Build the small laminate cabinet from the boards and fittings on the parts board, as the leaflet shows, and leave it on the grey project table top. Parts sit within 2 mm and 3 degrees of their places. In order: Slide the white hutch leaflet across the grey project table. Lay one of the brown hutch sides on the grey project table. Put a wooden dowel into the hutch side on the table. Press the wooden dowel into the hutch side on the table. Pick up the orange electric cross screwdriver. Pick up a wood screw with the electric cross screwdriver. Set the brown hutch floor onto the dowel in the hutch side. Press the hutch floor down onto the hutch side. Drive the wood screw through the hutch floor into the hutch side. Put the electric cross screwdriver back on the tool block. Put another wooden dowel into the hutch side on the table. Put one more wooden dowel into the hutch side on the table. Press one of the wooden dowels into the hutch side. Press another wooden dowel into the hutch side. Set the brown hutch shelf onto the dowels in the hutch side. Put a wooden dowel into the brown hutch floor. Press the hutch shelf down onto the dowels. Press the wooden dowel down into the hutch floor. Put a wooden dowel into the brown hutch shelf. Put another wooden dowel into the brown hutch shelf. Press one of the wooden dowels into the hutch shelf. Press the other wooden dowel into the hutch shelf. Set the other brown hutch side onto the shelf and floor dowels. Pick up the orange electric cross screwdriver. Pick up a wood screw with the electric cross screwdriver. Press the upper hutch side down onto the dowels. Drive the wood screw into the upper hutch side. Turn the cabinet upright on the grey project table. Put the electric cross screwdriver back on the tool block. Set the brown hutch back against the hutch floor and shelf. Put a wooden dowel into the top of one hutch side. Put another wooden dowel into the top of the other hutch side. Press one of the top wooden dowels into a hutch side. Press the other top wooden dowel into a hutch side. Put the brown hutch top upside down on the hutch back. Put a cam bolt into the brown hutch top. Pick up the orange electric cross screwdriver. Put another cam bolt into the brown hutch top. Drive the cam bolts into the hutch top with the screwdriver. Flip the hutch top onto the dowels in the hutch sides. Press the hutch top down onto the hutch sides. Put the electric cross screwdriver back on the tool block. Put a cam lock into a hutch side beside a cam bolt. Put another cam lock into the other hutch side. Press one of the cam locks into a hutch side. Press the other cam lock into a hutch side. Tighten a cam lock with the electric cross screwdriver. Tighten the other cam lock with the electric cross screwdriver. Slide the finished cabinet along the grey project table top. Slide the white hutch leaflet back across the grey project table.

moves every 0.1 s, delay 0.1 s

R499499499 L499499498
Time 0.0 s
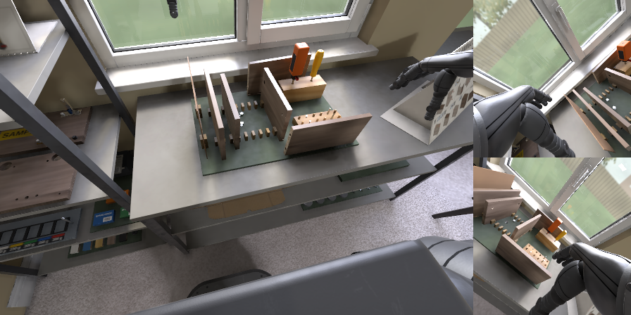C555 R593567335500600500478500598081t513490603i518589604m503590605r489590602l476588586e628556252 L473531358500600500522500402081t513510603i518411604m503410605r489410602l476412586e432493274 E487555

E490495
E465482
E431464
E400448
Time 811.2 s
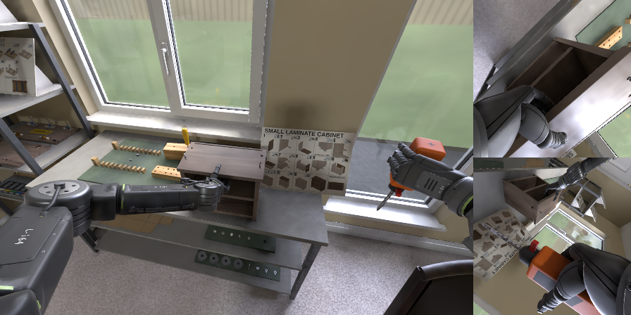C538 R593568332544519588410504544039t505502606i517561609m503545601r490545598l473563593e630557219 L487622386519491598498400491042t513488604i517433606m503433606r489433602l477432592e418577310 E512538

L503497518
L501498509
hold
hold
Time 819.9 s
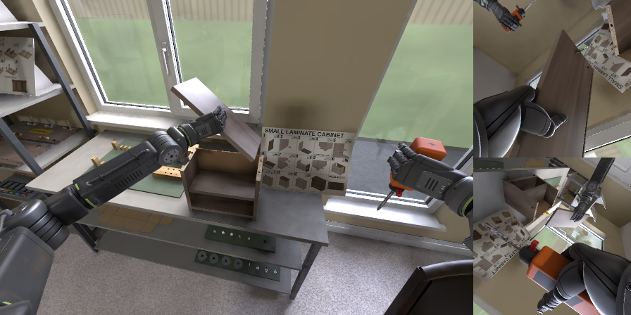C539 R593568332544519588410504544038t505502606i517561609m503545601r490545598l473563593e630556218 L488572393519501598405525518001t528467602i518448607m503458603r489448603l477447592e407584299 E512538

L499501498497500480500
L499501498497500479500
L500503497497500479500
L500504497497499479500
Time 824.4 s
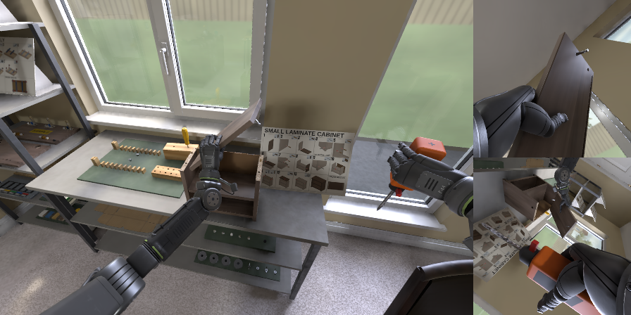C539 R593568332544519588410504544038t505502606i517561609m503545601r490545598l473563593e630556218 L487593393518500598510599498001t528467602i517449607m503459602r489448603l477447592e437616288 E512538

L498496498503498512500
L498499498503498513500
L498502499503498513500
L497504499504498514500
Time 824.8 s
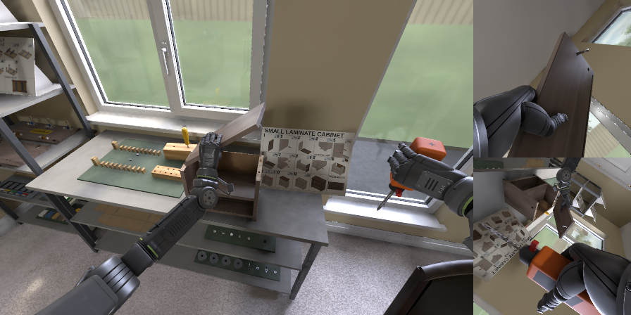C538 R593568332544519588410504544038t505502606i517561609m503545601r490545598l473563593e630556218 L487592393515500599496600501001t528467602i517449607m503459602r489448603l477447592e435615289 E512538

L497505499504498514500
L498506499504498514500
L498507499503498514500
L498508499503498515500
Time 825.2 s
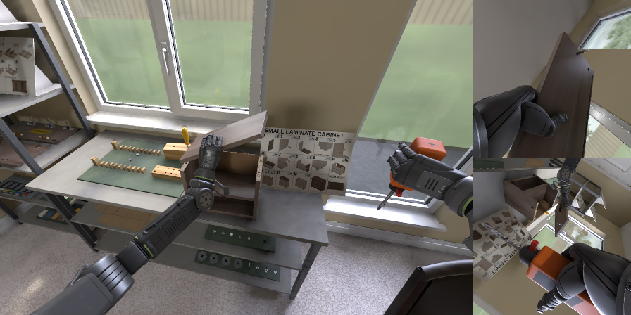C539 R593568332544519588410504544038t505502606i517561609m503545601r490545598l473563593e630556218 L487594393513498599480598504001t528467602i517449607m503459602r489448603l477447592e432614289 E512538

L498509499503499515500
L498510499503498514500
L497510499503498514500
L498512498503498514500
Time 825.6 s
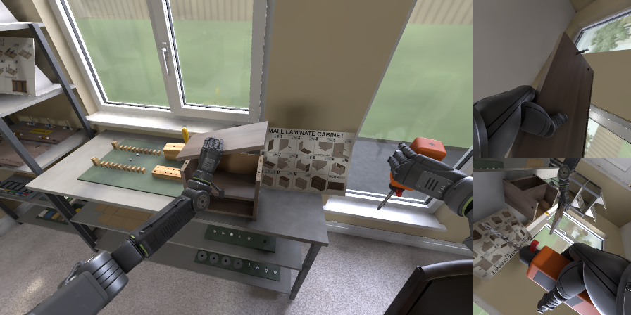C539 R593568332544519588410504544038t505502606i517561609m503545601r490545598l473563593e630556218 L486598393511497599463593507001t528467602i517449607m503459602r489448603l477447592e429612290 E512538

L498512498503498514500
L498511499503498513500
L498509499503499511500
L499506499502499508500
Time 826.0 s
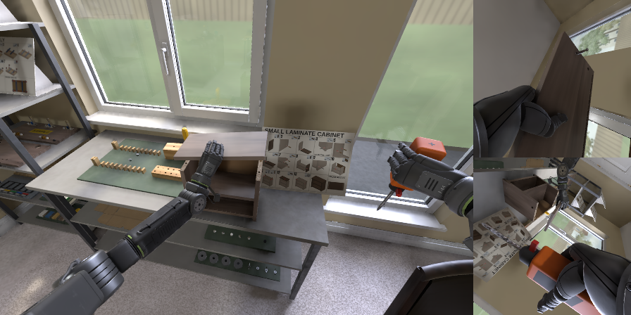C539 R593568332544519588410504544038t505502606i517561609m503545601r490545598l473563593e630556218 L486602393509496599448585508001t528467602i517449607m503459602r489448603l477447592e427612290 E512538

L499504498502499506500
hold
L499500498
hold
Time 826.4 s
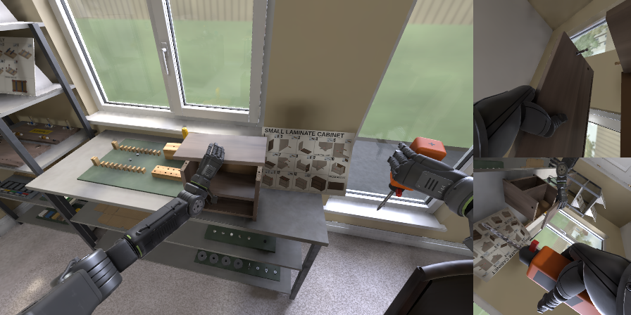C539 R593568332544519588410504544038t505502606i517561609m503545601r490545598l473563593e630556218 L486605393509495599441580509001t528467602i517449607m503459602r489448603l477447592e426611290 E512538

hold
hold
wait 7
L499502499501500501500
L499507499
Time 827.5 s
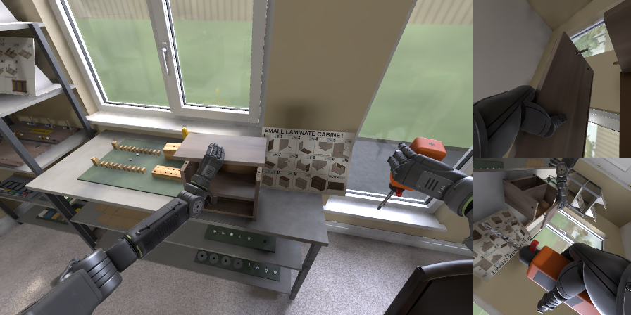C539 R593568332544519588410504544038t505502606i517561609m503545601r490545598l473563593e630556218 L486605393509495599441580509001t528467602i517449607m503459602r489448603l477447592e426611290 E512538

L499511499501501502500
L499512499501501502500
L499512499501501502500
L499512499501501502500
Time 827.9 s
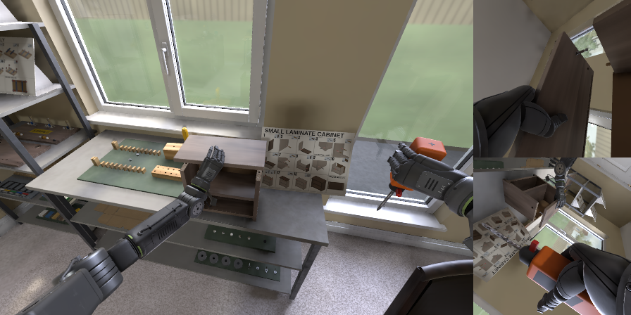C539 R593568332544519588410504544038t505502606i517561609m503545601r490545598l473563593e630556218 L486608393509494599439579510001t528467602i517449607m503459602r489448603l477447592e427611291 E512538

L499508499
hold
hold
hold
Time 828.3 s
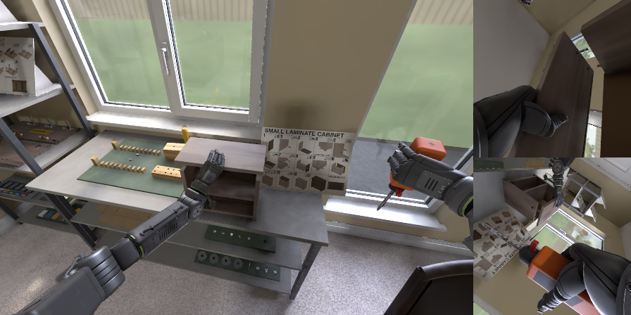C539 R593568332544519588410504544038t505502606i517561609m503545601r490545598l473563593e630556218 L486612394510494599438577511001t528467602i517449607m503459602r489448603l477447592e428611291 E512538

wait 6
L499500497501500499500
L499502497
L500503497
L500503497
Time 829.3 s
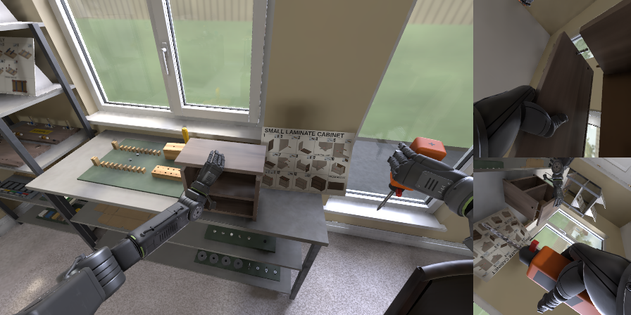C539 R593568332544519588410504544038t505502606i517561609m503545601r490545598l473563593e630556218 L486613393510494599438578512001t528467602i517449607m503459602r489448603l477447592e428611291 E512538

L499502498
L499502498e501498503
L498502498e502498503
L499502498e502498503
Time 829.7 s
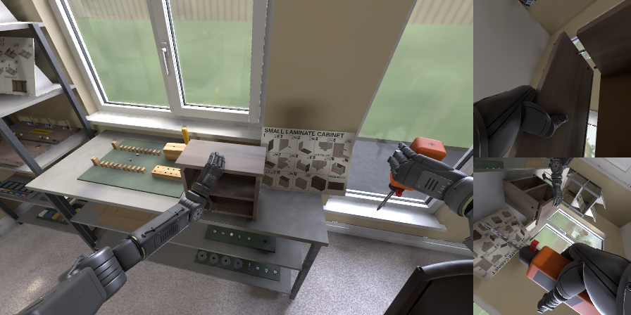C539 R593568332544519588410504544038t505502606i517561609m503545601r490545598l473563593e630556218 L486614393510493599438578512001t528467602i517449607m503459602r489448603l477447592e429611291 E512538

L499502499500500499500
L499501499
hold
hold
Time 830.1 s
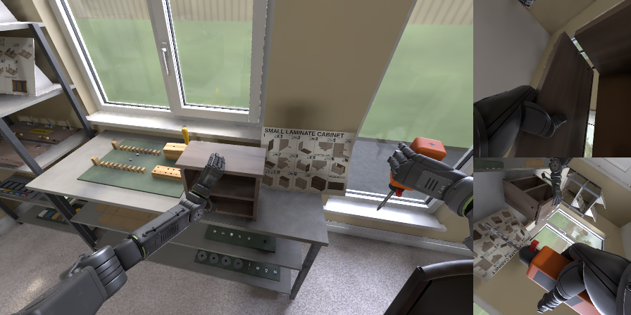C538 R593568332544519588410504544038t505502606i517561609m503545601r490545598l473563593e630556218 L486616393510494599438578511001t528467602i517449607m503459602r489448603l477447592e429611292 E512538

hold
hold
hold
hold
hold
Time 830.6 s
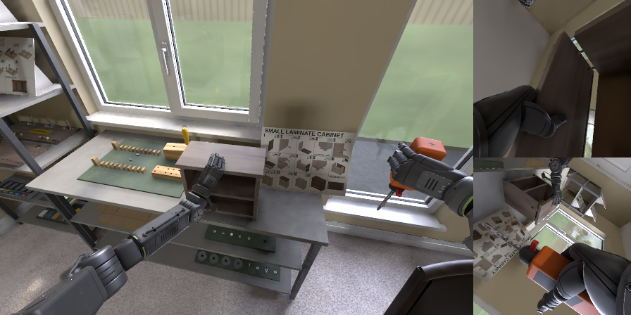C538 R593568332544519588410504544038t505502606i517561609m503545601r490545598l473563593e630556218 L486616393510494599438578511001t528467602i517449607m503459602r489448603l477447592e429611292 E512538

hold
L499501498
L499503498
L499505498
L499504498
L499504498
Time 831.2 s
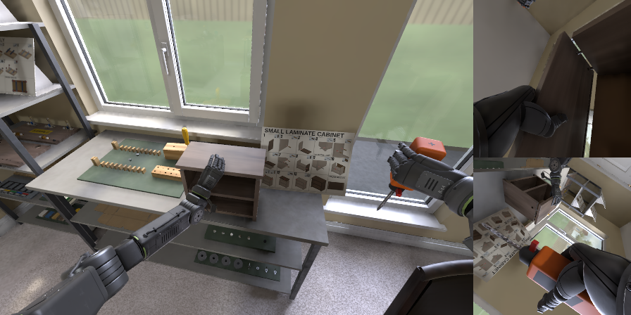C539 R593568332544519588410504544038t505502606i517561609m503545601r490545598l473563593e630556218 L486617393510494599438578511001t528467602i517449607m503459602r489448603l477447592e429611292 E512538

L499503498
L499502498
L499502498
L499502499
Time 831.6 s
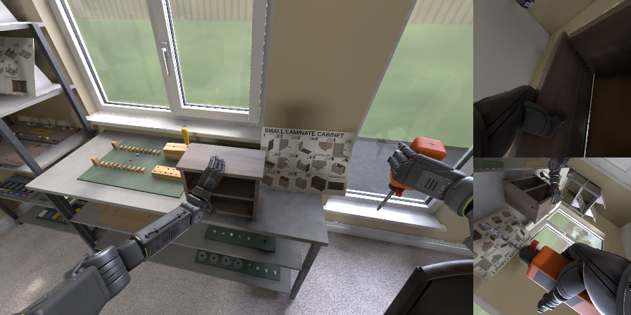C539 R592568332544519588410504544038t505502606i517561609m503545601r490545598l473563593e630556218 L486619393510494599439578511001t528467602i517449607m503459602r489448603l477447592e430611292 E512538

L499502498
hold
hold
hold
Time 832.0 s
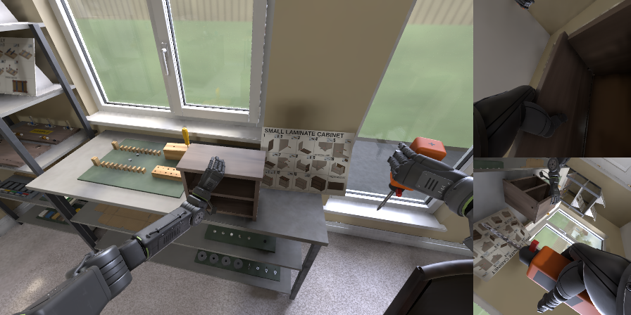C538 R593568332544519588410504544038t505502606i517561609m503545601r490545598l473563593e630557219 L486619394510493599439578511001t528467602i517449607m503458602r489448603l477447592e431611293 E512538

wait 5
L499502498t496474486i499521492m501504498
Lt499497500i500502500m500501500
Lt500501500i500499500m500499500r500499500l500499500
L499502499t499501500i500499500m500499500r500498500l500498500
Lt499501499i500499499m500498499r500497500l500497500
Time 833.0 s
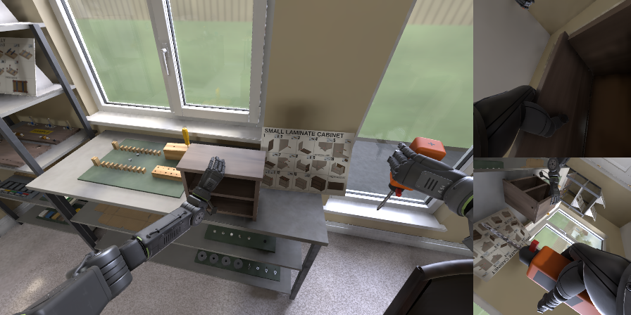C538 R593568332544519588410504544038t505502606i517561609m503545601r490545598l473563593e630557219 L486619394510494599439578511005t529469602i517446608m503457603r489447603l477447592e431611293 E512538

Lt499502499i500499499m500498499r500497500l500497500
Lt494508501i500494498m500490501r500493500l500492500
Lt489515502i500490497m499483501r500489499l500488500
Lt489518503i500485497m500480502r500486499l500485500
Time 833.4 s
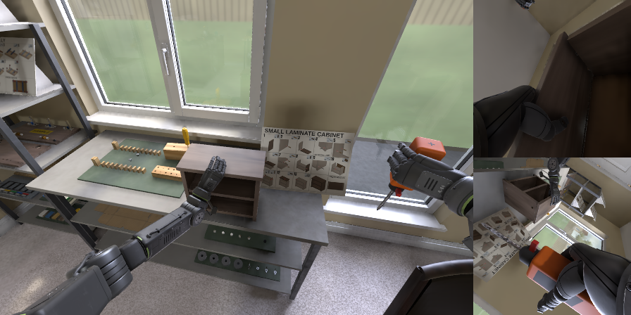C538 R593568332544519588410504544038t505502606i517561609m503545601r490545598l473563593e630557219 L486620394510494599439578511016t525474602i517442606m502450603r489441603l477440592e432611293 E512538

Lt491516501i500483497m501483501r500487499l501488500
Lt495509501i501486498m501490501r500493500l501495500
Lt497504500r500499500l500499500
Lt498501500i501497500l499499499
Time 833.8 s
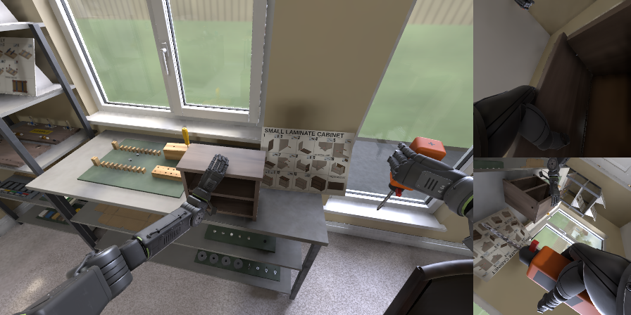C538 R593568332544519588410504544038t505502606i517561609m503545601r490545598l473563593e630557219 L486620393510494599439578512053t514492605i518423603m503430605r489427602l477427592e431611293 E512538

Li500501501l499499499
Li500503502l500501500
Li500505502
Li500505501
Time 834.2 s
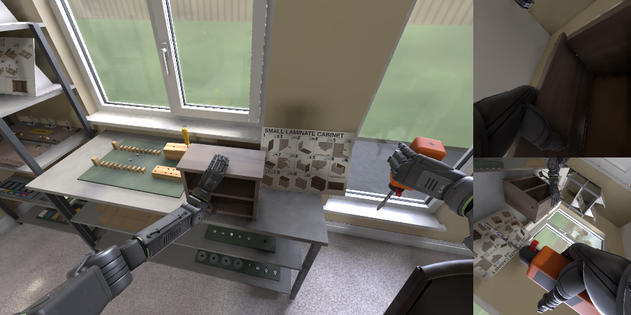C538 R593568332544519588410504544038t505502606i517561609m503545601r490545598l473563593e630557219 L486620393510493599439578512053t513492605i518423604m503430605r489429602l477427592e431611293 E512538

Li500505501
Li500504501
Li500504500
L498500497i500503500
L496500484
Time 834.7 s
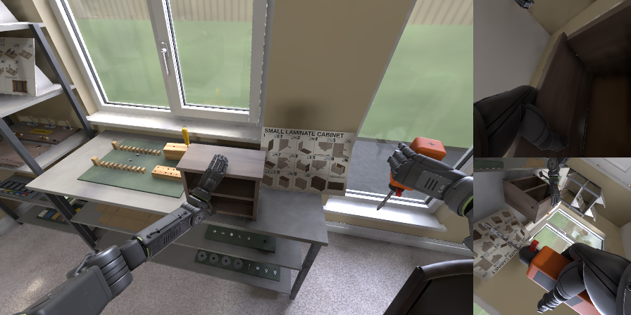C538 R593568332544519588410504544038t505502606i517561609m503545601r490545598l473563593e630557219 L486620393510494599439578511050t513492605i518430605m503430605r489429602l477428592e431611293 E512538

L493500469
L490499456
L488497451i500499500
L488492451499502500500e464503467
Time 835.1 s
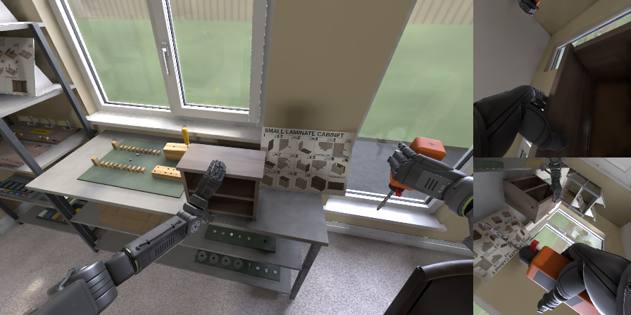C538 R593568332544519588410504544038t505502606i517561609m503545601r490545598l473563593e630557219 L484620384510494599439578511049t513492605i518431605m503430605r489429602l477428592e425614286 E512538

L489484455498504500500
R499499499 L490469462494508500500i500499500
L491455468491512499500
L493449475487516499500
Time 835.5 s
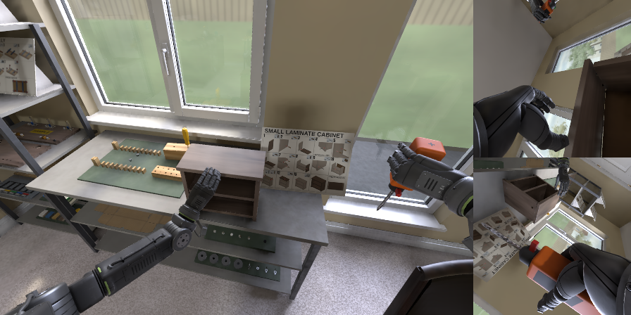C538 R593568332544519588410504544038t505502606i517561609m503545601r490545598l473563593e630557219 L480615370515499599439578510050t513492605i518430605m503430605r489429602l477428592e413614276 E512538

L494451479486517500500
L495457484484517501500
L496463487483516501500
L497468490482514502500
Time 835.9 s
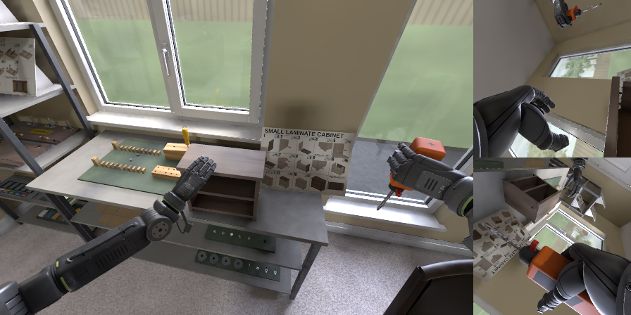C538 R593568332544519588410504544038t505502606i517561609m503545601r490545598l473563593e631557219 L479600363533516593440580507050t513492605i518430605m503430605r489429602l477428592e399604273 E512538

L498472492482513502500
L498474494481511503500
L498477495480510504500
L499479495479509505500e495488505
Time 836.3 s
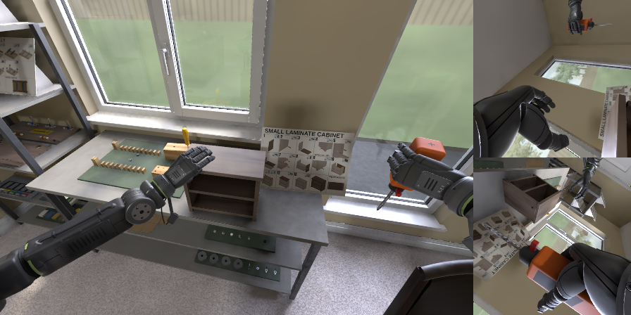C538 R593568332544519588410504544038t505502606i517561609m503545601r490545598l473563593e631557219 L479591361545536582439579499050t513492605i518430605m503430605r489429602l477428592e391593274 E512538

L500481496479507505500e502499505
L501483497479505506500e507505508
L500486499478502506500
L500489501478500507500
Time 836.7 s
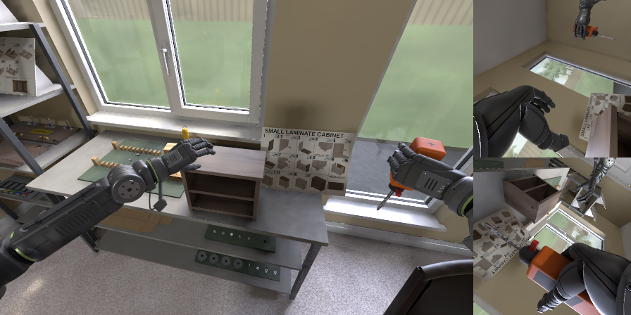C538 R593568332544519588410504544038t505502606i517561609m503545601r490545598l473563593e631557219 L479586360547557567433573485050t513492605i518430605m503430605r489429602l477428592e390590276 E512538

L500491503478498507500
L501494504479497507500
L502497505479495507500
L502500506480493508500
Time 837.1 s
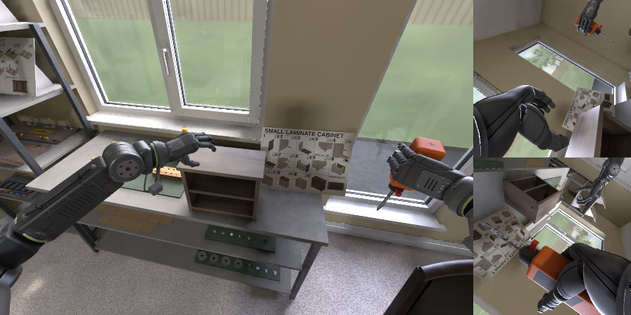C538 R593568332544519588410504544038t505502606i517561609m503545601r490545598l473563593e631557219 L479585361541576551428561467050t513492605i518430605m503430605r489429602l477428592e393589282 E512538

L502501507480491508500
L503505508481489508500
L503508509482487507500
L504515512483486507500
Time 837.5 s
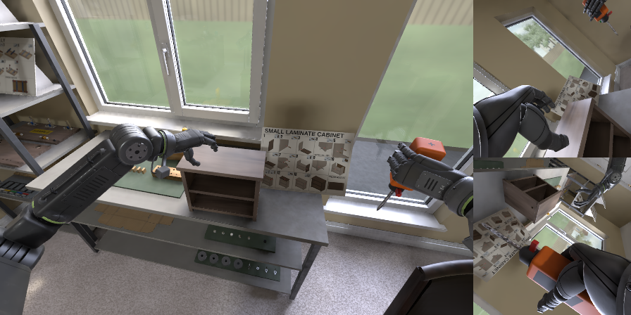C538 R593568332544519588410504544038t505502606i517561609m503545601r490545598l473563593e631557219 L480586363529589535428544447050t513492605i518430605m503430605r489429602l477428592e398587290 E512538

L505521515484486507500
L505527518486486507500
L505530518489487506500
L504527516492490504500
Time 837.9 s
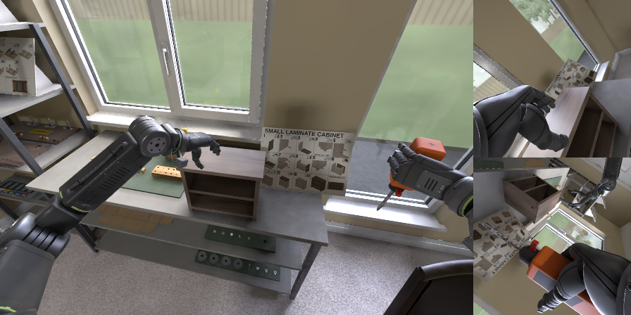C538 R593568332544519588410504544038t505502606i517561609m503545601r490545598l473563593e630557219 L481594368517596521435527429050t513492605i518430605m503430605r489429602l477428592e406588297 E512538

L503521511495493503500
L501513506497495502500
L500506503
L499502501
